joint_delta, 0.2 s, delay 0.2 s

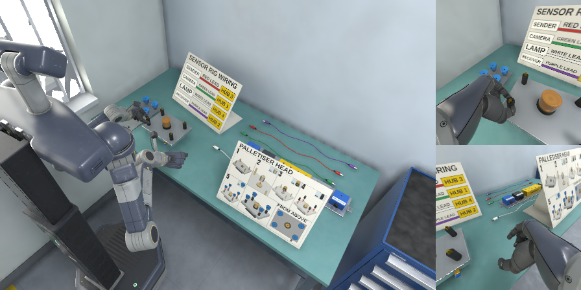R joints -54 -38 27 131 -27 -67 117, 380 -220 114, 56 33 -76, 48 -88 -3, 32, tips 15 14 124, 16 79 125, 6 43 74, -10 40 66, -21 39 60. L joints -31 6 6 104 -22 -66 75, 509 56 99, 34 -44 -83, -79 -62 0, 6, tips 15 -31 124, 16 -60 126, 7 -45 63, -10 -42 56, -22 -42 51. Torso joints 661. Base. Camera -296 -754 1176, 59 29 -76, 48 -88 4

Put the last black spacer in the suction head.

R500500500500500500500499t501499500i500500500m500500500r500500499l500500500 L500495500493498511506504t500504500i500496500m500500500r500501500l501501501 B500500500
